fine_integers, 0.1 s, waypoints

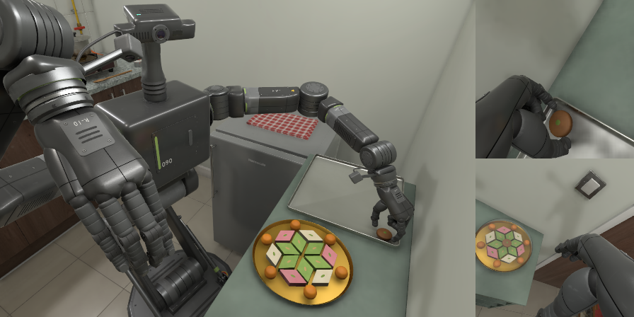R 424 -321 398, 0 0 -100, 100 0 0, 96, tips 15 -12 123, 21 106 124, 4 106 125, -13 107 122, -28 104 102. L 633 284 27, 0 0 -100, -95 32 0, 30, tips 15 -16 124, 15 -78 125, 7 -43 74, -9 -40 66, -21 -39 59. Base. Camera 669 -420 655, -53 63 -57, 76 66 2
42427,-32054,39810,22213,22186,-25,9600,1493,-1203,12306,2112,10564,12424,394,10632,12533,-1255,10667,12163,-2816,10435,10223,63338,28397,2718,-18268,25532,71,3012,1459,-1553,12405,1481,-7794,12504,662,-4336,7384,-946,-4047,6603,-2134,-3939,5931,0,0,0

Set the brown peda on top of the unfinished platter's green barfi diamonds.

42398,-32048,39824,22238,22206,7,9600,1492,-1200,12307,2112,10562,12425,393,10631,12533,-1256,10666,12164,-2816,10434,10224,63345,28417,2095,-18125,25693,51,1926,1470,-2280,12408,1485,-6958,12505,663,-4338,7395,-951,-4054,6477,-2095,-3942,5902,-35,1,1
